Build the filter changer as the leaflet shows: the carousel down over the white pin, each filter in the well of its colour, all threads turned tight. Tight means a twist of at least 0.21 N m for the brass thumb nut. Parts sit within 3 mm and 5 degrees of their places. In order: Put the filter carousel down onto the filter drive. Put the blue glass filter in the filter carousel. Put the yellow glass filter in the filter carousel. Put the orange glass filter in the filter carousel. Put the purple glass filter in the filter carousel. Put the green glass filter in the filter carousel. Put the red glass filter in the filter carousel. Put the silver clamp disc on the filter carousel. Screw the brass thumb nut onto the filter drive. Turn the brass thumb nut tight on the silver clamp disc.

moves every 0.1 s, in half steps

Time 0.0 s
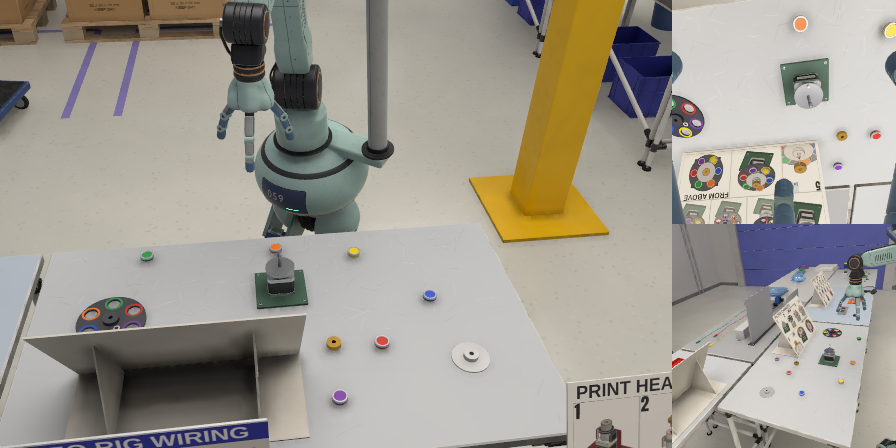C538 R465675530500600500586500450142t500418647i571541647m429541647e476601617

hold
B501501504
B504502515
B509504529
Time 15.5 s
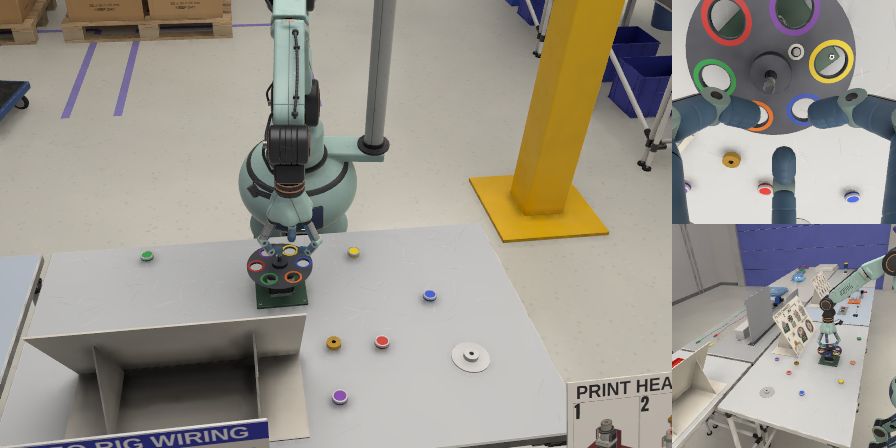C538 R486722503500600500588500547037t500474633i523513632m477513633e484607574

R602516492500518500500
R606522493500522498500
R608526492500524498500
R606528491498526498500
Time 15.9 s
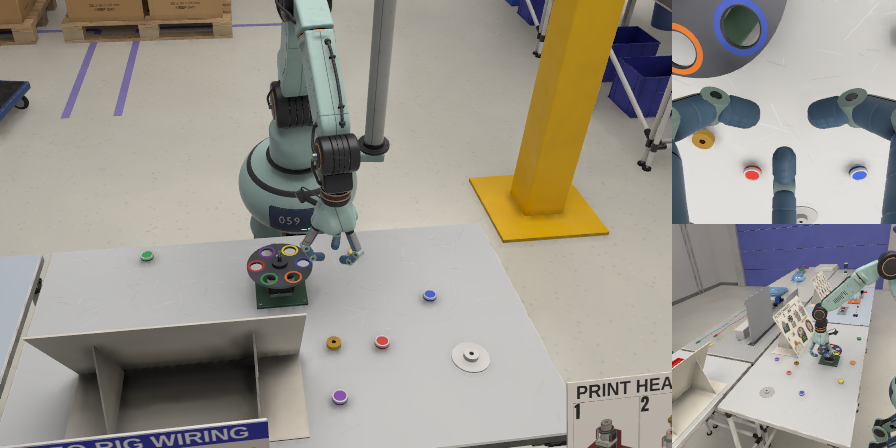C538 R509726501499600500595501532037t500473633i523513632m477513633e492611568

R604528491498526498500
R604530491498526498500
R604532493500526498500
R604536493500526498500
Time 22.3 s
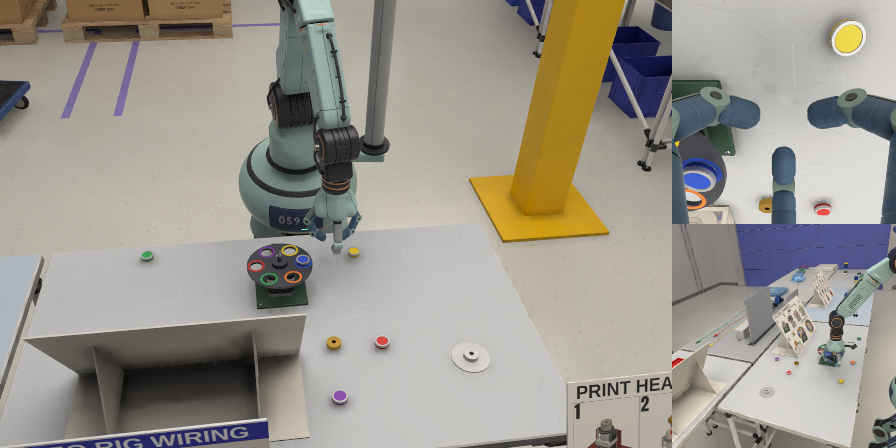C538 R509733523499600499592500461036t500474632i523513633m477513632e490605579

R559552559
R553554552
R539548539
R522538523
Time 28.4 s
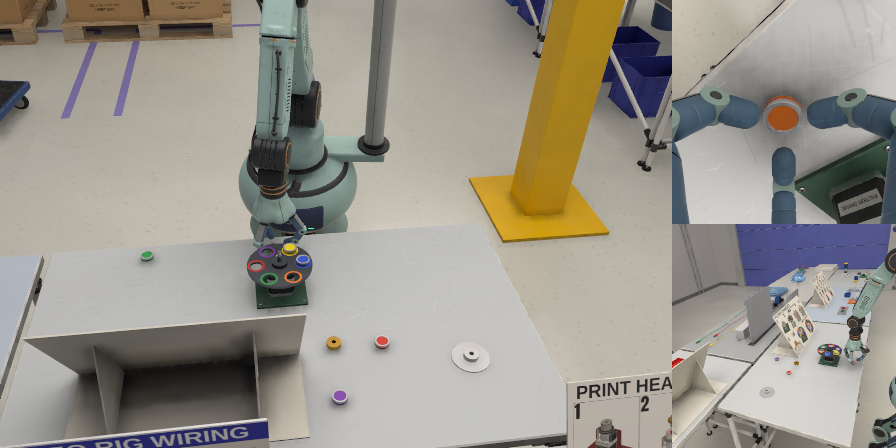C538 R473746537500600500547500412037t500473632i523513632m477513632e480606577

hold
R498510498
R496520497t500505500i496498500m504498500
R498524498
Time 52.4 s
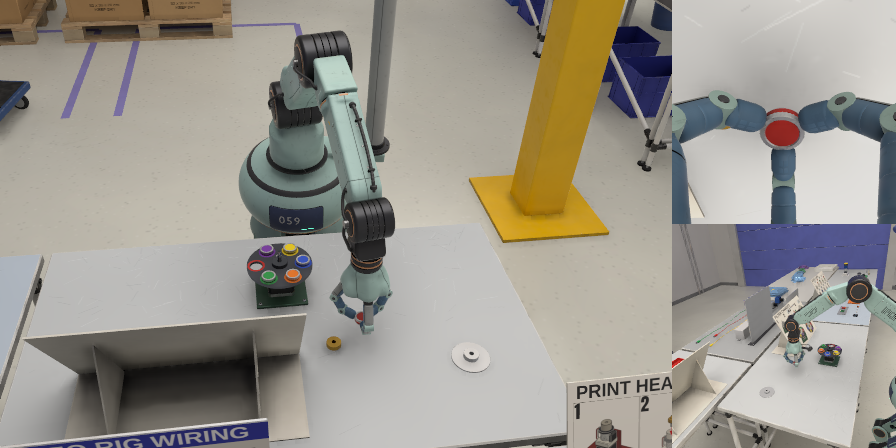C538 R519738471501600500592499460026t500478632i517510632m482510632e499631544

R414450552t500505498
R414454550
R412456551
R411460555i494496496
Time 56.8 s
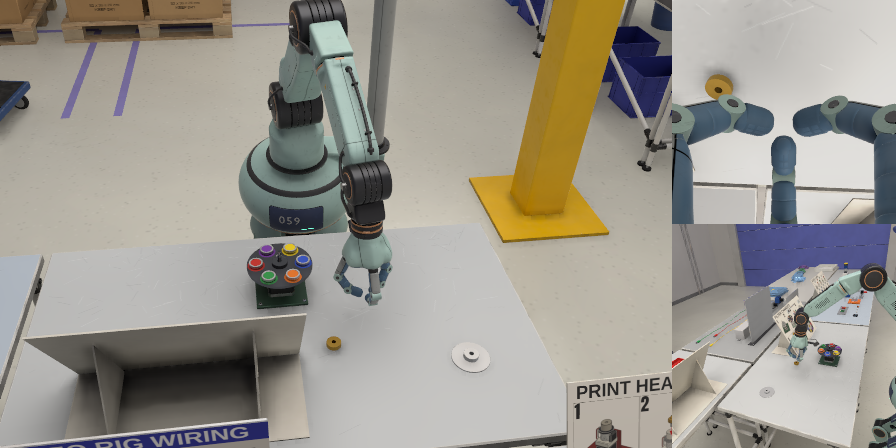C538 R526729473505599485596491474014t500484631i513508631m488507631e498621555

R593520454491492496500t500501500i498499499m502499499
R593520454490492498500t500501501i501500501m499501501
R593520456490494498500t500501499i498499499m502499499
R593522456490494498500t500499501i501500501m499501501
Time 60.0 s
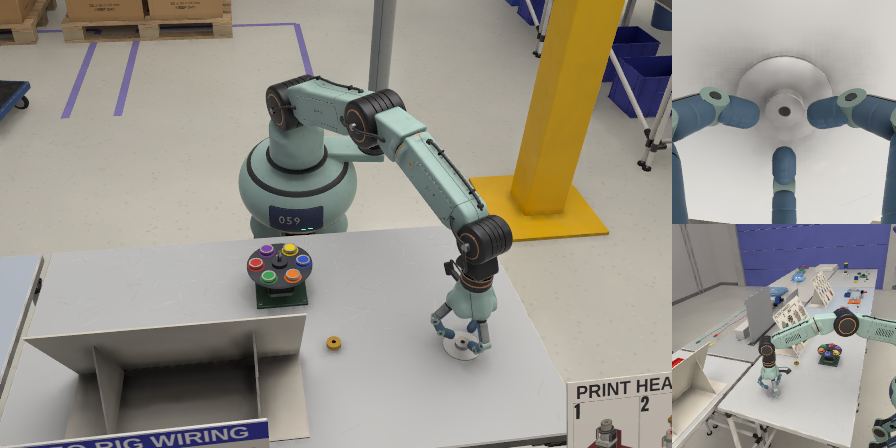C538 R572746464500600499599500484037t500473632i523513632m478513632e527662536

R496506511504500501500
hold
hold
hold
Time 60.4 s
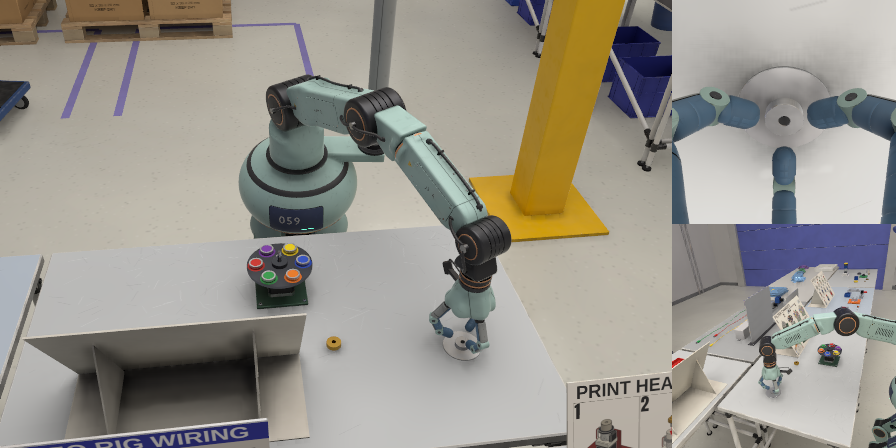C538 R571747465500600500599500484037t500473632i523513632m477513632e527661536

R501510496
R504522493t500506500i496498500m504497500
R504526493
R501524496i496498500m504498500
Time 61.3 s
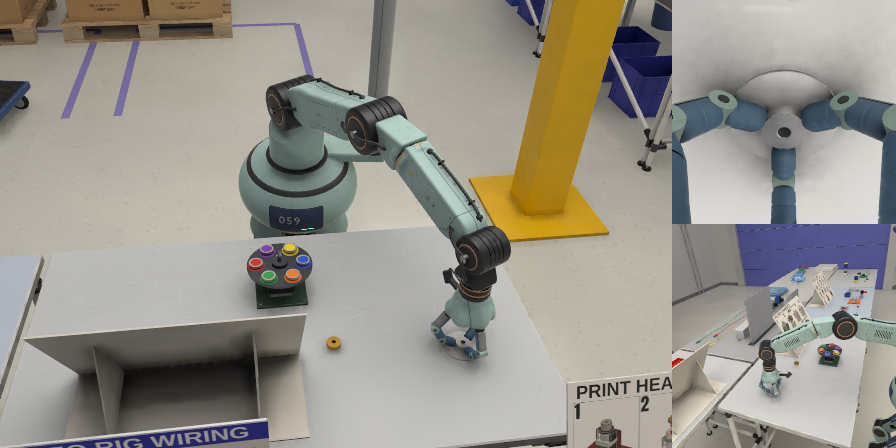C538 R572752463500600500599500484026t500478632i519510632m482510632e528665535

Rt500507496i490495494m509495494
R498500500t500505497i491495495
R493484503
R484464507
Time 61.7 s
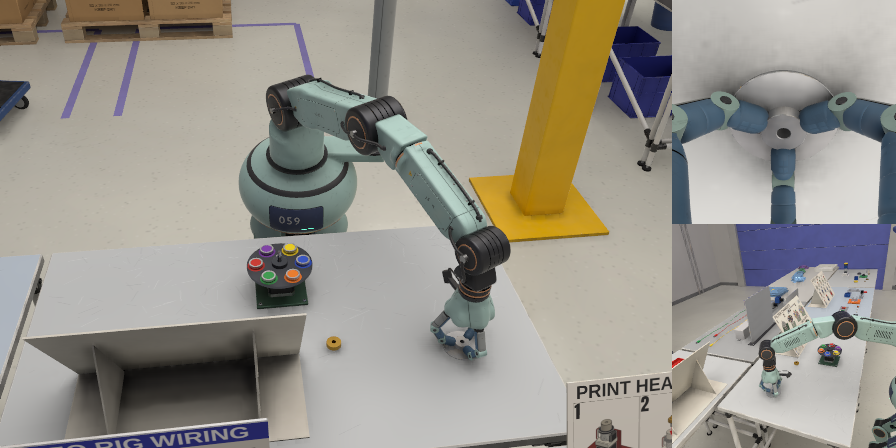C538 R571751464500600500599500484024t500479631i517510631m483509631e527664535

R460448516
R435446527
R421452535
R415458537
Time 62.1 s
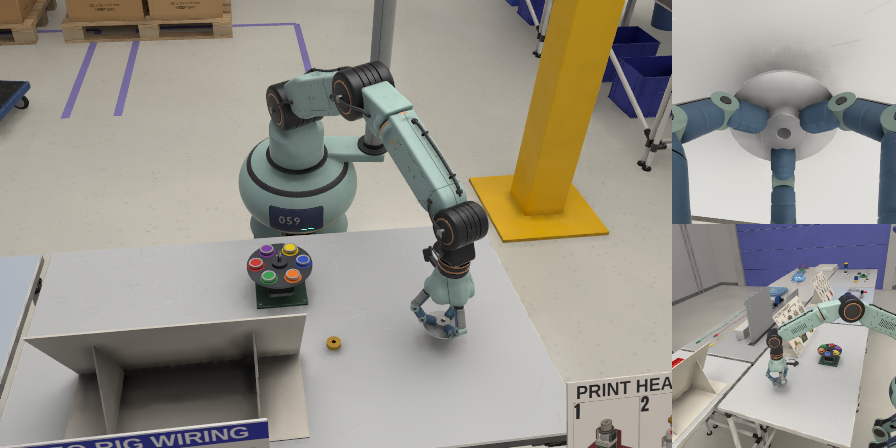C538 R559740469500600499599500484024t500479631i517510631m483509631e519645540

R412462539
R408464540
R408468540
R408472538
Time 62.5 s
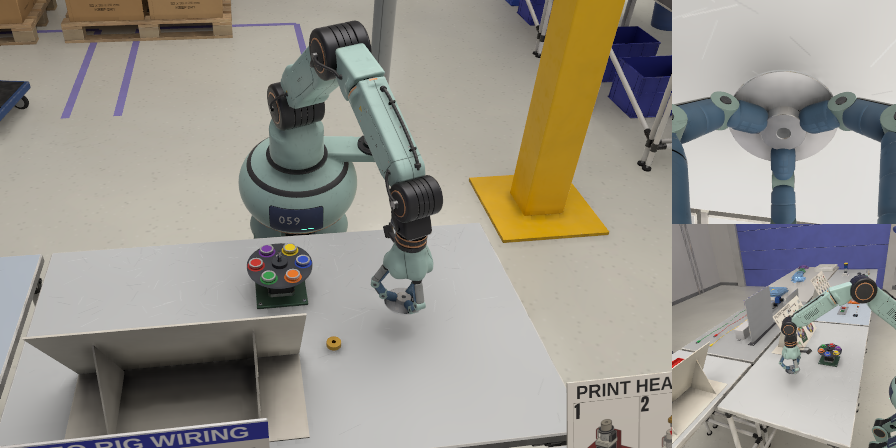C538 R539732477501600499599499484024t500479631i517510631m483509631e507629549

R408472538
R408474538
R406476540
R406476540
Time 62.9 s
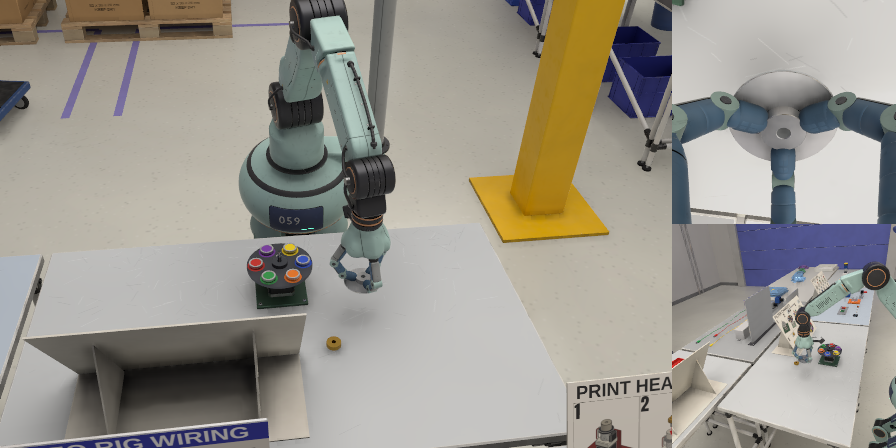C538 R519727486501600499599499484024t500479631i517510631m483509631e497618558

R408478540
R408480538m508497496
R408482538
R406484540
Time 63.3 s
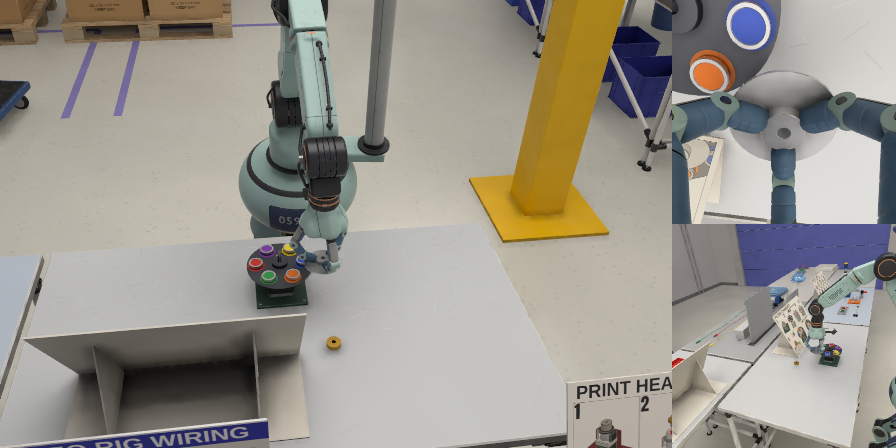C538 R499722495501600499599499484024t500479631i518510631m483509631e488611568

R408488538
R415494535
R433502527
R456508517
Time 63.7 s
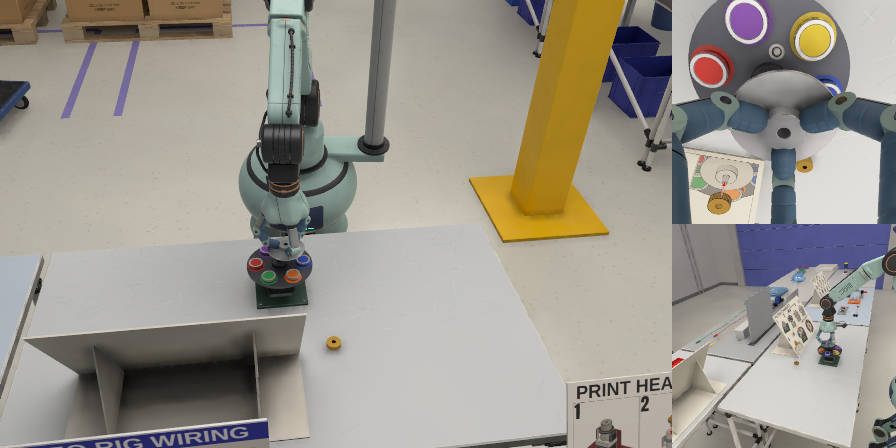C538 R481721503501600499599499484024t500479631i518510631m483509631e483607574

R478506508
hold
hold
hold
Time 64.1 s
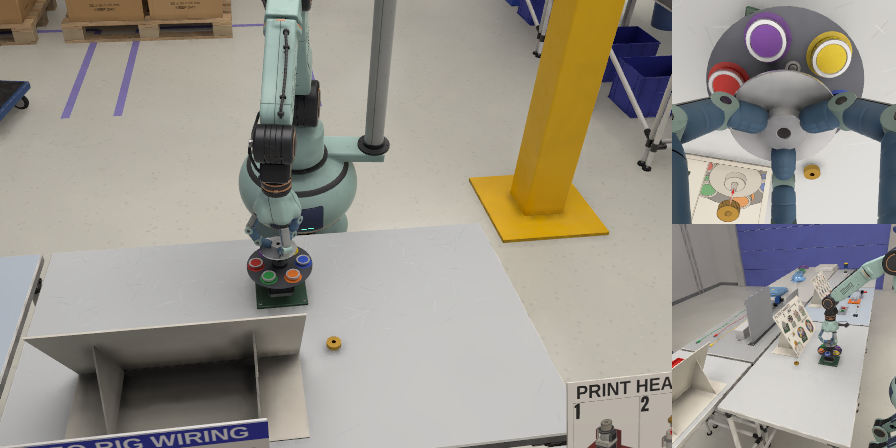C538 R478722504500600500599500484024t500479631i518510631m483509631e482607574

R502506498
R502510498
R502508498
R502504500
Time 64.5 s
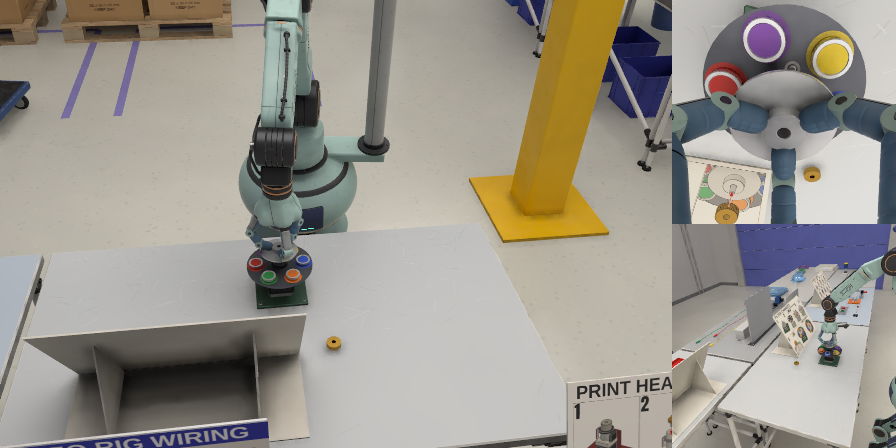C538 R478723503500600500599500484024t500479631i518510631m483509631e482608573

R500510500
R500516500
R500520500
R500520500
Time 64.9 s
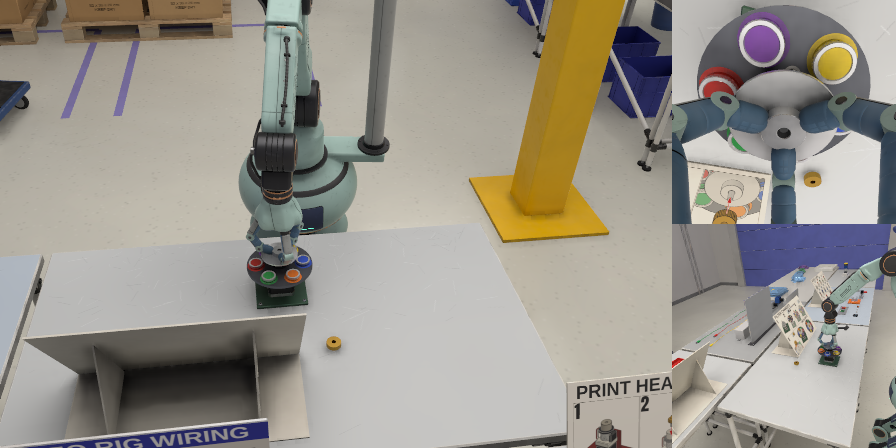C538 R478726503500600500599500484024t500479631i518510631m483509631e482608572

R500520500
R500518500
R500512500
hold
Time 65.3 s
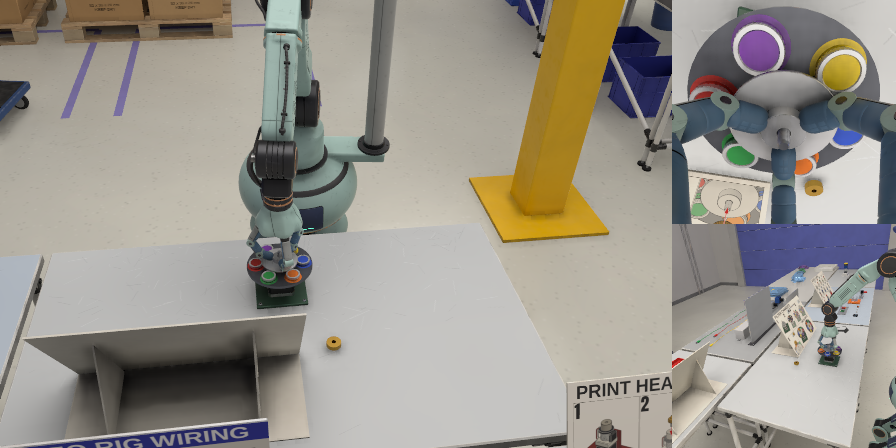C538 R478730503500600500599500484024t500479631i518510631m483509631e482610570

hold
R500500500t500503499i495497498m504498499
Rt500499500i499500500m501500500
R500498500t500498500i502501500m498501500
Rt500496500i504502500m496502500
Rt500496500
Rm497502500
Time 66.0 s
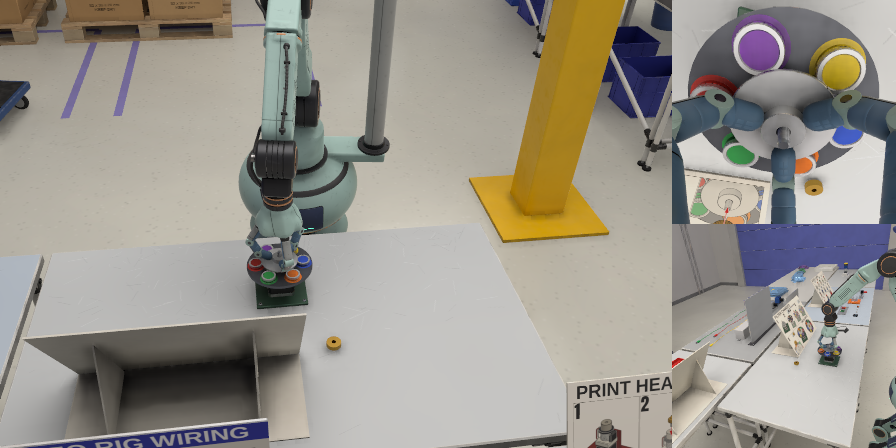C538 R478730503500600500599500484031t500475632i521511632m480511632e482609570

R500498500i502501500
R500480500t500499501i501501501m498501501
R502464498i501501501m499501501
R511466486
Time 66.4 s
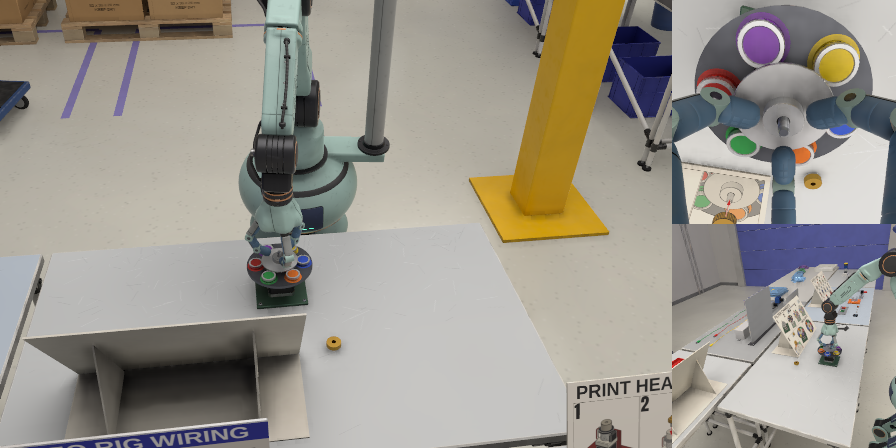C538 R478726503500600500599500484036t500473632i522513632m478512632e482608572

R523480468m499501500
R538504445502498500500
R550522425500496500500
R556534418
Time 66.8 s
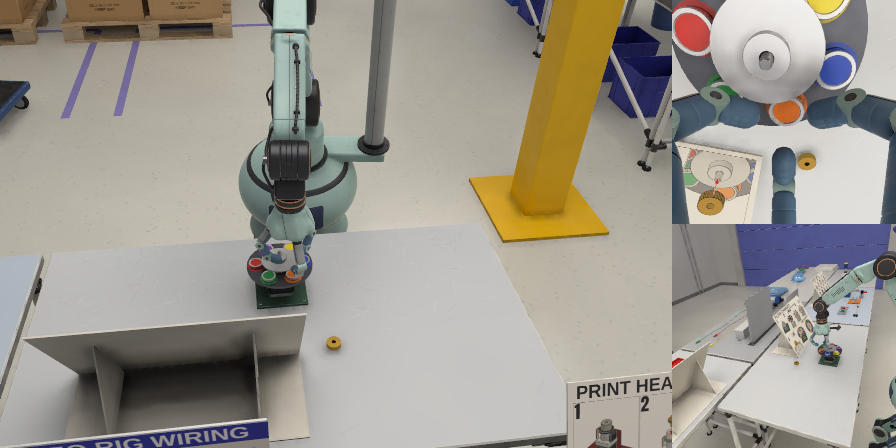C538 R486725492500600500599500486037t500473633i522513633m477513632e485613564

R558538418498496500500
R557542420
R555548420498496498500
R553554423
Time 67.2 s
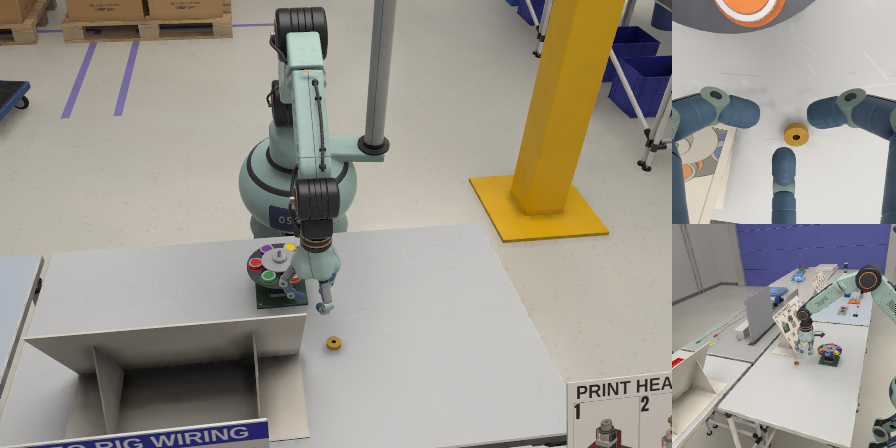C538 R499735474500600501599500488037t500473633i522513633m477513632e490626548

R549554431498498500500
R537550448498498500500
R523542468
R509524486
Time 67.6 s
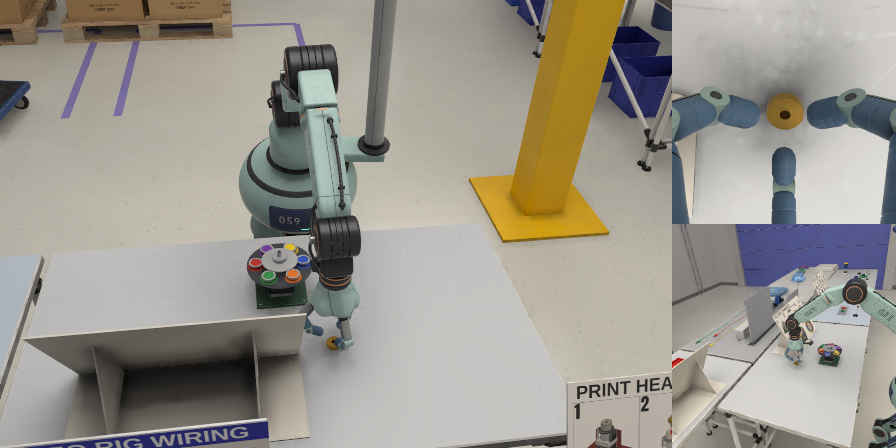C538 R507745463500600501599500489037t500473633i522513633m477513632e494638537

hold
hold
hold
R500510502
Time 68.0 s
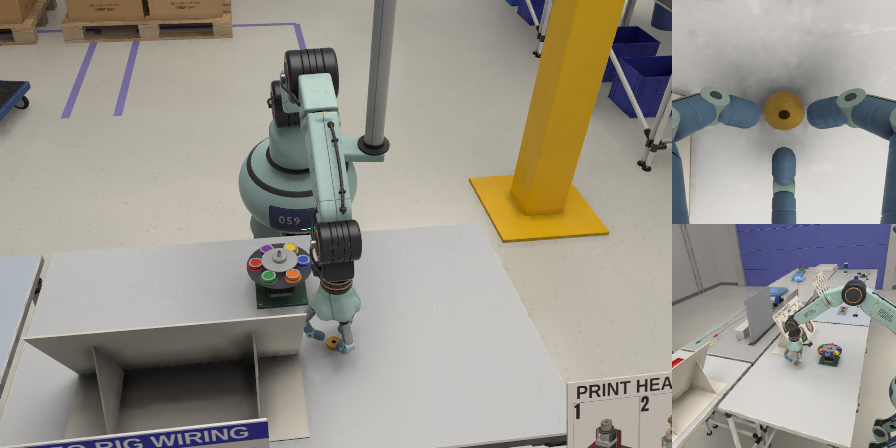C538 R507746463500600500599500489037t500473633i522513633m477513632e494639537

R500520502t500505500i496498500m504498500
R500524502
R500522500t500505500i496498500m504498500
R500514502t500503500i496498500m504498500
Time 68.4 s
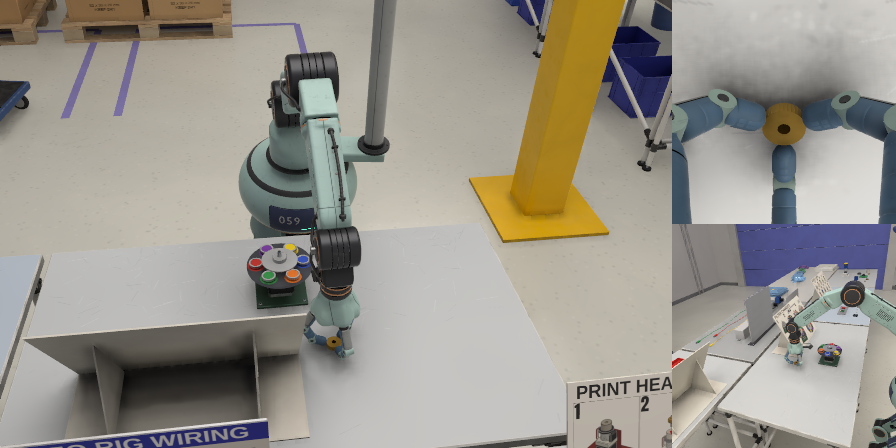C538 R507751463500600500599500489029t500478633i519511633m480511632e495641536

Rt500498500i500499500m504498500
R500500500t500499499i498499499m502499499
Rt500503498i495497497m505497497
Rt500505497i492496495m506496495
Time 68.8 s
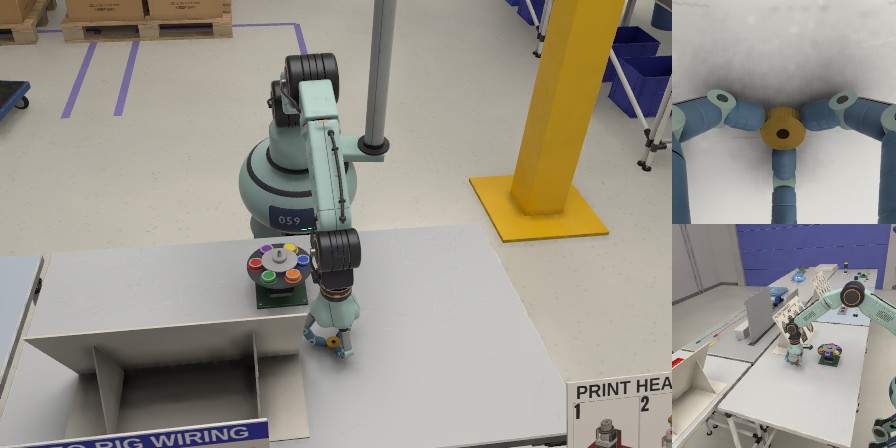C538 R507752463500600500599500489026t500478632i518510632m482510632e495641536

Rm506497496
R498496500t500505498i493496496m507496497
R495478505500496500500
R489458514500490500500t500505498m507496497
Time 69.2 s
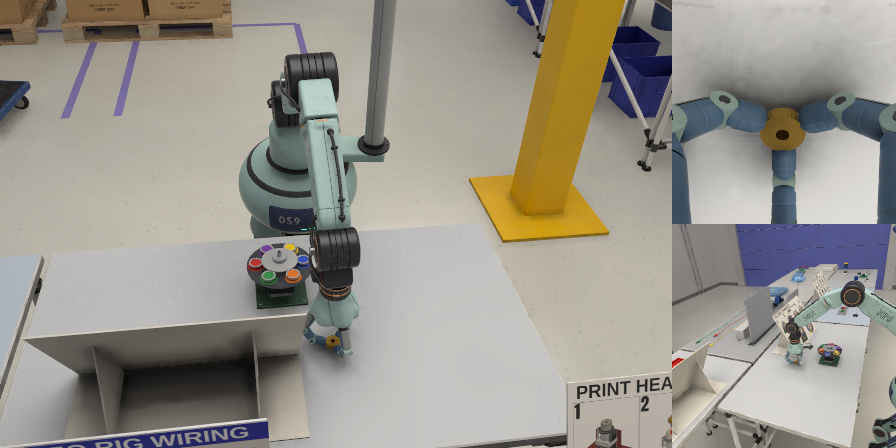C538 R506750463500600500600500491025t500479632i517509632m483510632e494640536

R476440536500470500500i492496496m507496496
R462432555500448500500t500506497
R454432564502434500500m508496495
R454438564502428500500t500507497i491495495m509495495
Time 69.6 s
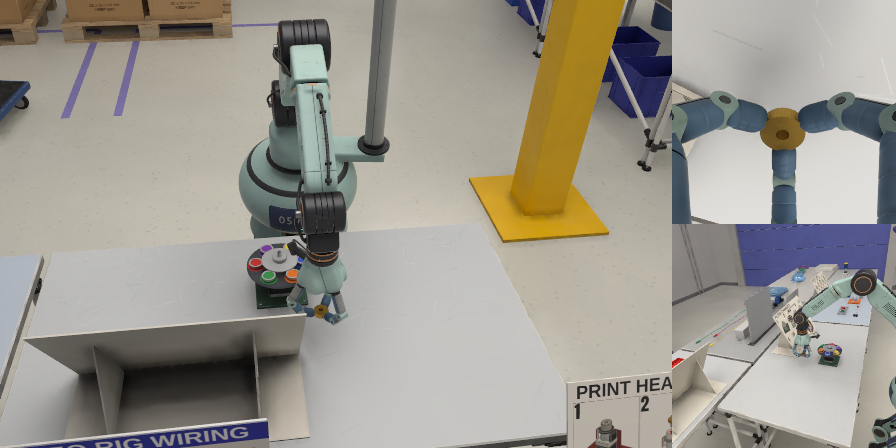C538 R499736474500600499597500524024t500479632i517510632m483510632e490626547

R456446562502426500500t500507496m509495494
R454450562502426502500
R454452564502426502500i490495494
R451454569502426500500
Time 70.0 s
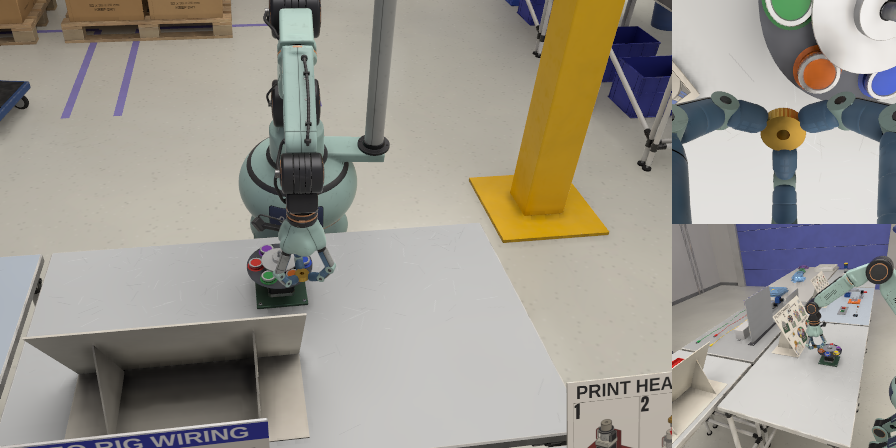C538 R489725487500600499569501572024t500479632i517510632m484510632e486614561

R448464573502432500500
R448474573502440500500
R460496555502460500500
R477516532502480500500
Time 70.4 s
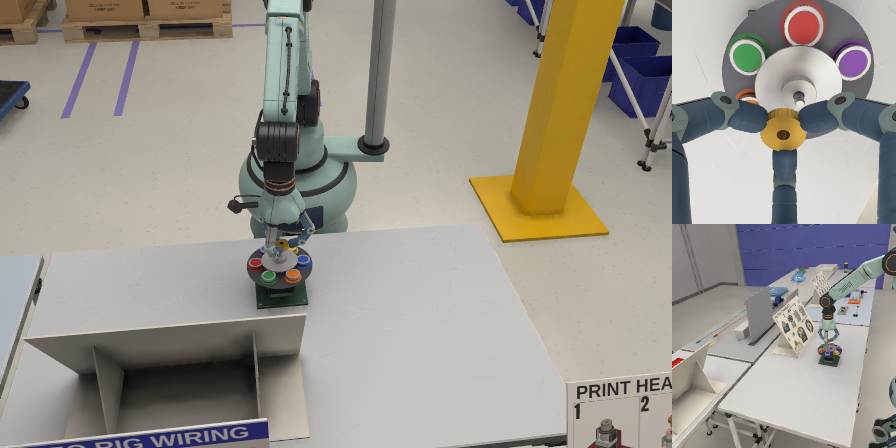C538 R479719502500600499533500594024t500479632i517510632m483510632e482607574

R491516512
hold
hold
R500500500
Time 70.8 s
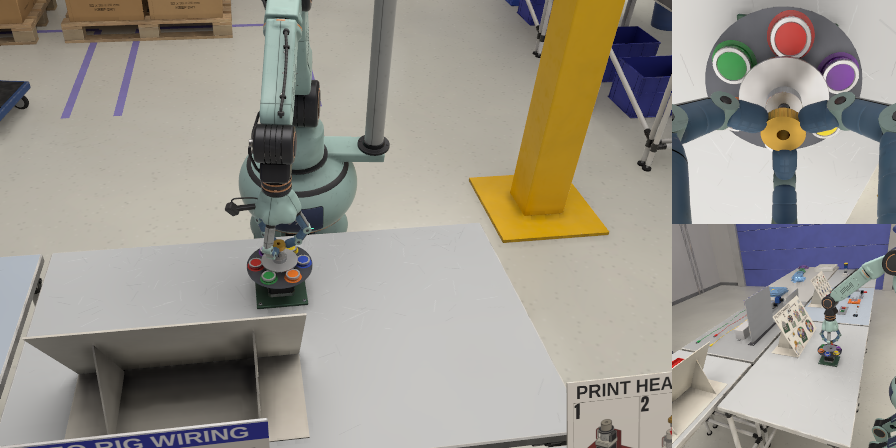C538 R478722504500600500530500595024t500479632i517510632m483510632e482607574

hold
R500506500
R500512500
R500514500
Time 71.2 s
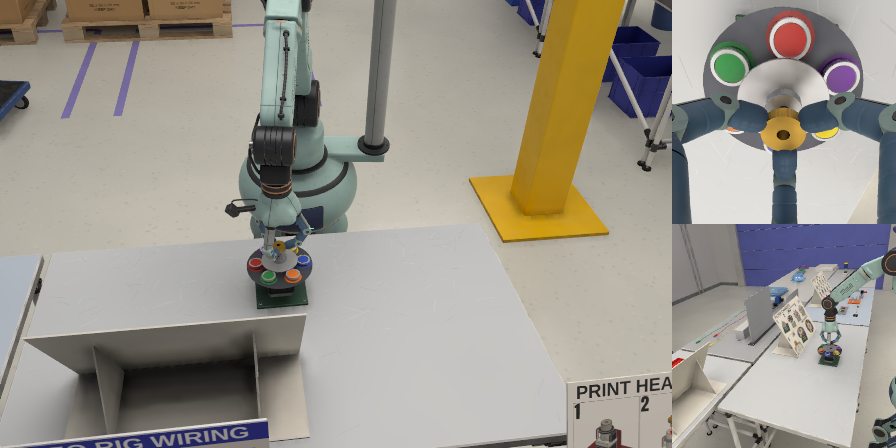C538 R478723504500600500530500595024t500479632i517510632m483510632e482608574

R500512498
R500510500
R500512500
hold
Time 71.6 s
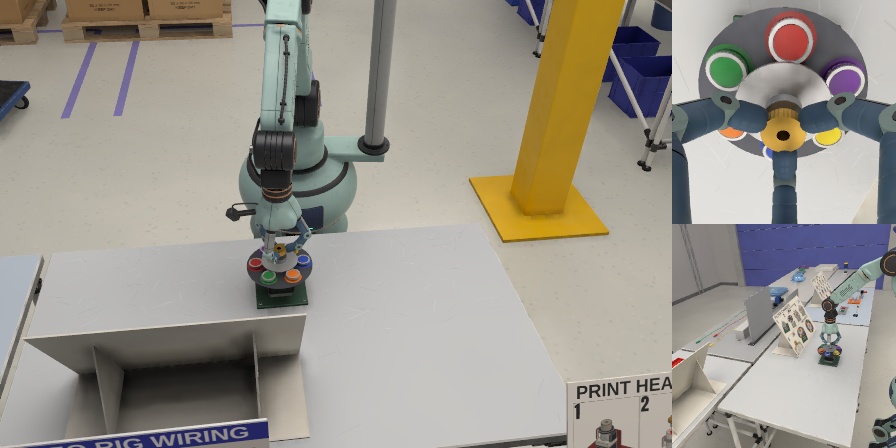C538 R478725504500600500530500595024t500480632i517510632m483510631e482608572

Ri490495495m508494496
hold
hold
R500502498500548500500
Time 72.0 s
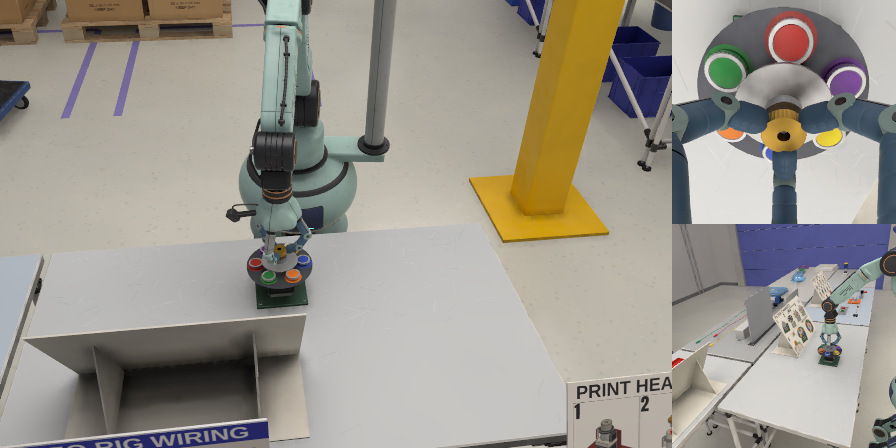C538 R478725504500600500534500594024t500480631i517510632m483510632e482608572

R500502498500598500500
R500502498500618500500
R500502498500620500500
R498502498500618500500
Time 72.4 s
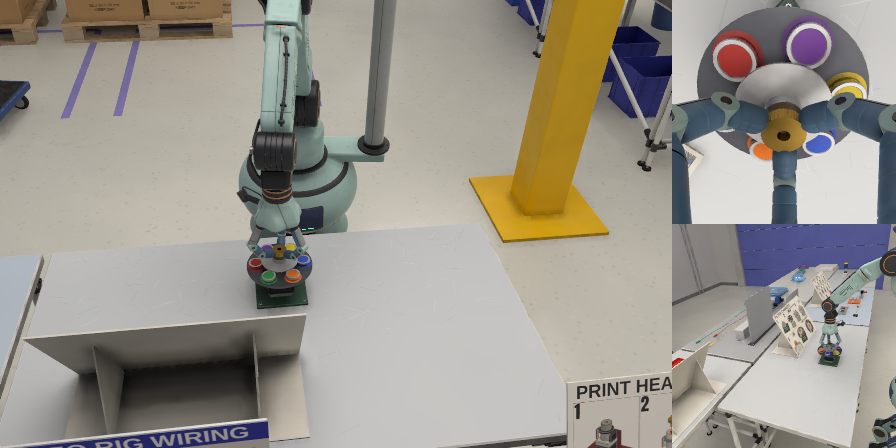C538 R478726504500600500594500534024t500480631i517510632m483510632e482608572

R498502500500618502500
R500502500500620502500
R500502500500620500500
R498502500500618500500
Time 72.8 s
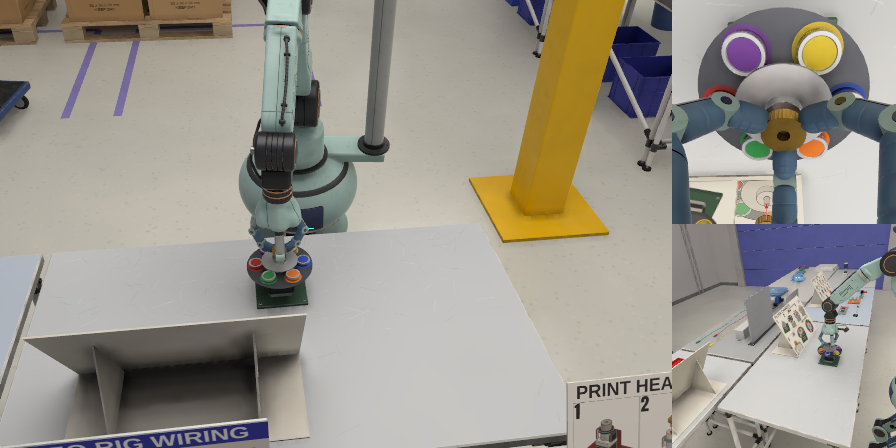C538 R478726504500600500586500448024t500480631i517510632m483510632e482608572

R500502500500618500500
R500502500500620500500
R500502500500620500500
R500502500500620500500
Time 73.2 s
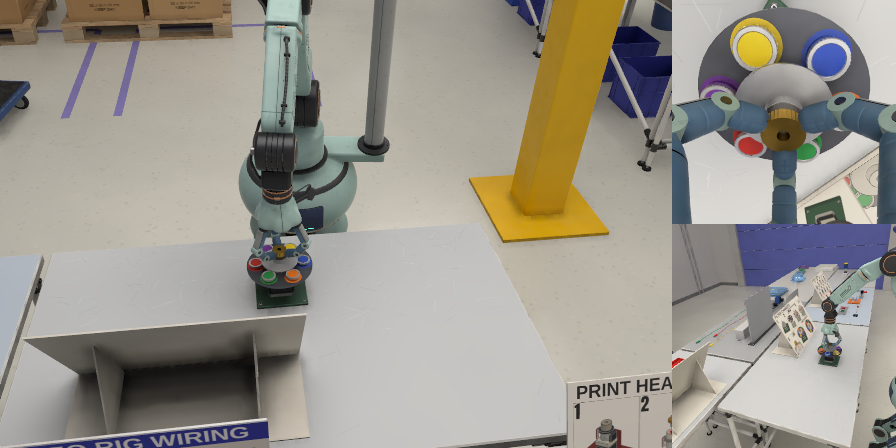C538 R478726504500600500513500401024t500480631i517510632m483510632e482608572

R500502500498620500500
R500502500498618500500
R500502500500618500500
R500502500500618500500
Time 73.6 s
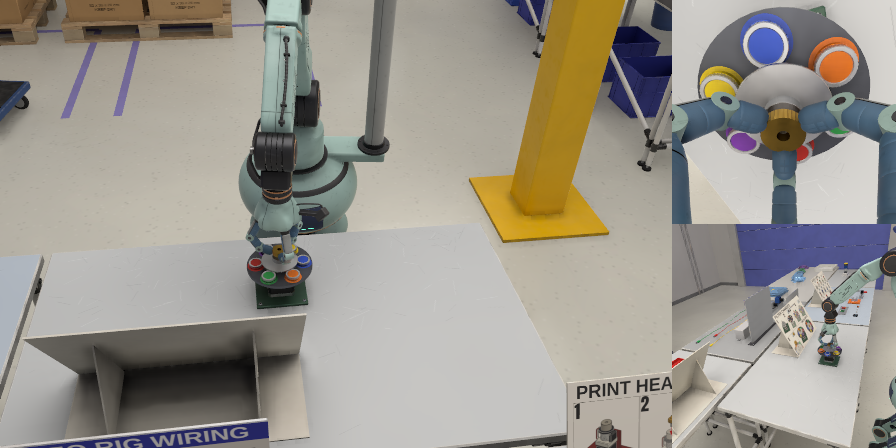C538 R478726504500600500431500428024t500480631i517510632m483510632e482608572

R500502500500620500500
R500502500500618500500t500506497i490496494m509495494
R500502500500618500500
R500502500498620500500
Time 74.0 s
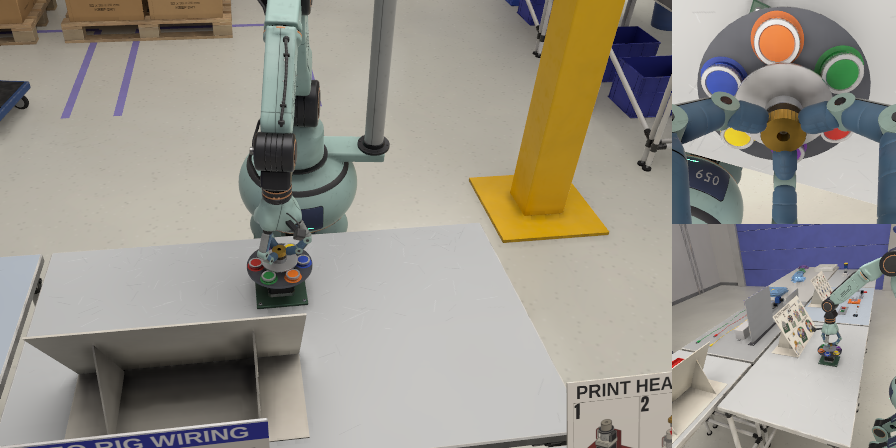C538 R478726504500600500400500509024t500480631i517510632m483510631e482608572

R500502498498618500500
R500502498500618500500
R500502498500618500500t500504498i492497496m507496496
R500502498500618500500t500501499i497499499m503498499
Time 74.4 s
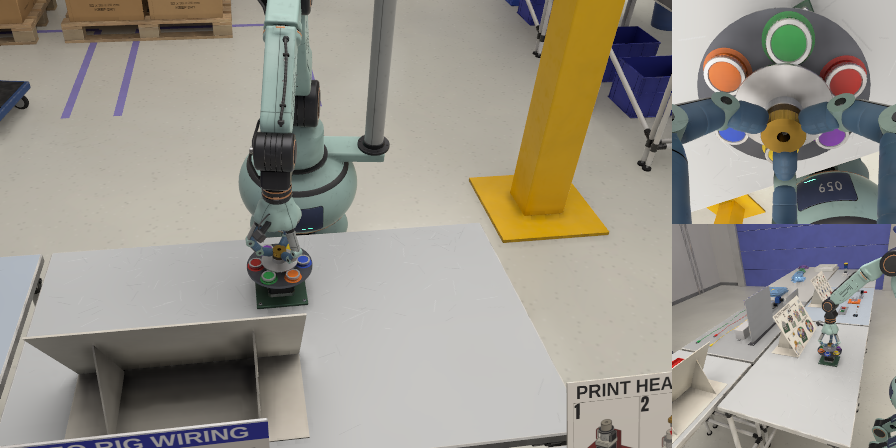C538 R478726504500600500444500583024t500480631i517510632m483511631e482608572

R500502500500610500500t500499500i501500500m499500500
R500502500500570500500t500497500i503501500m498501500
Rt500496500i503502500m497502500
hold
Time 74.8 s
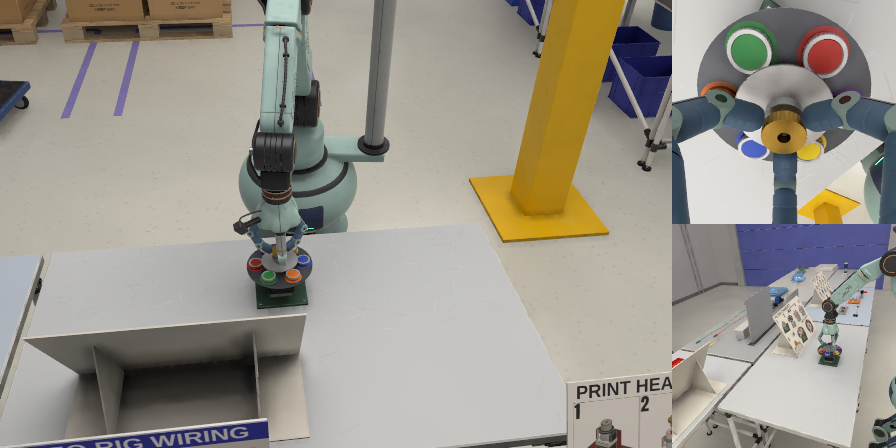C538 R478726504500600500483500599031t500476631i520512632m480512632e482608572

hold
R500500500502450500500i502501500m498500500
R500500500502400500500t500499501
R500500498500384500500
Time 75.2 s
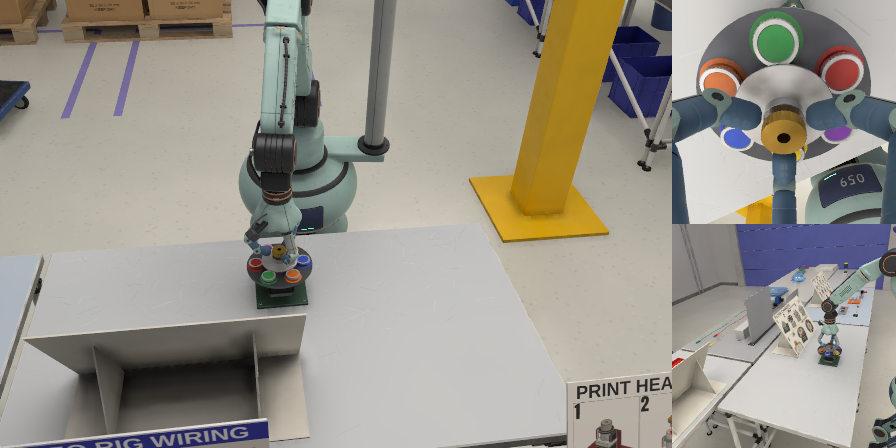C538 R478726504500600501440500580034t500474632i522513632m478513632e482608572

R500500500498382500500m499500501
R500500500500382500500
R500500500500382500500
R500500500500382500500
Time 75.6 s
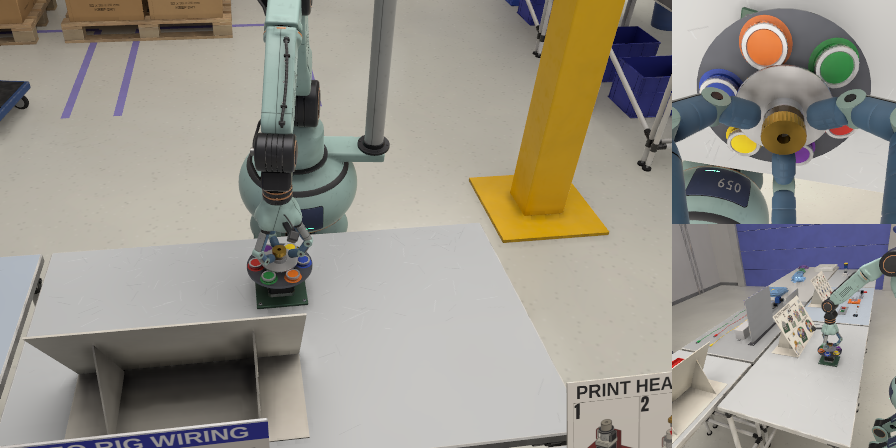C538 R478726504500600500400500503035t500474632i522513632m478513633e482608572

R500498500500382500500
R500500500502382500500
R500500500502380500500
R500500500500380498500
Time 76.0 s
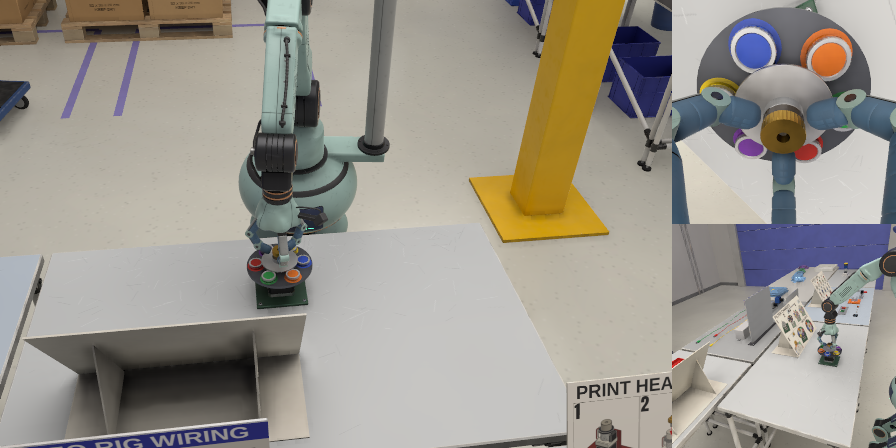C538 R478726504500600500435500424035t500474632i522513632m478513633e482608572

R500500500500380498500
R500500500500380500500
R500500500500380500500
R500500500500382500500
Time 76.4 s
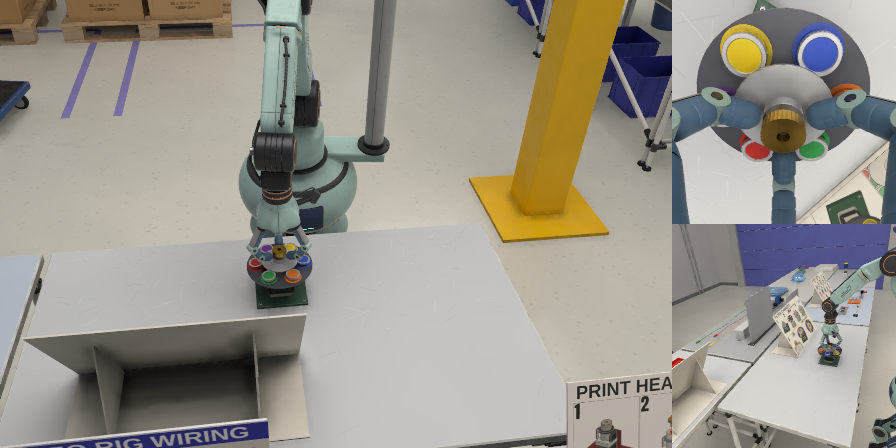C538 R478726504500600500519500402035t500474632i522513632m478513633e482608572

R500500500500384500500
R500500500500380500500
R500500500500380500500
R500500500500380502500
